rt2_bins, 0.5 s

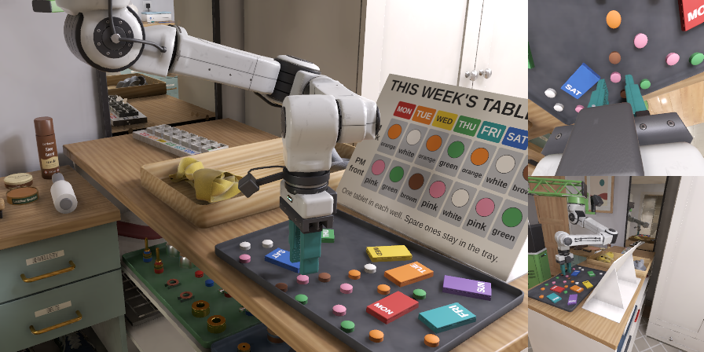R 332 -378 45, 0 0 -100, -65 -76 0, 30. Base. Camera -364 -707 464, 81 47 -34, 50 -87 0

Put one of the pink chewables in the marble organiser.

0 128 127 128 128 128 128 172 128 128 128
